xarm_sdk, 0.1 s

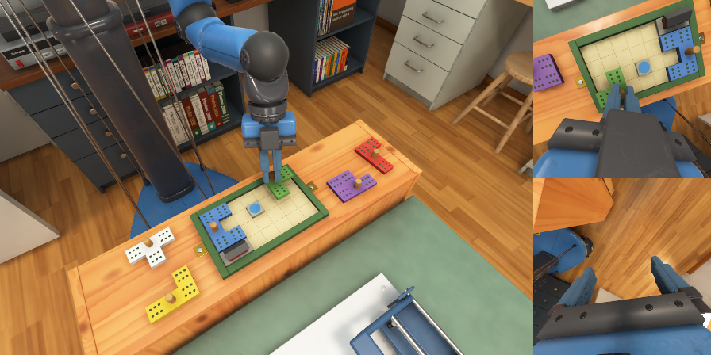R 512 -426 82, 1 0 -100, 71 -71 1, 94. L 503 173 54, 31 -18 -93, -50 -87 0, 12. Base. Camera 807 -5 530, -51 28 -81, 53 84 -5
right.set_servo_cartesian([512.5, -426.1, 81.7, 179.5, -0.6, 45.0])
right.set_gripper_position(850)
left.set_servo_cartesian([503.2, 173.2, 53.6, -180.0, -21.3, -30.0])
left.set_gripper_position(105)
base.move(0.0, 0.0, 0.0)

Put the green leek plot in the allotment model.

right.set_servo_cartesian([512.5, -426.2, 81.7, 179.5, -0.6, 45.0])
left.set_servo_cartesian([503.3, 173.1, 51.8, -179.9, -21.3, -30.0])
left.set_gripper_position(0)
base.move(0.2, -0.1, 0.0)
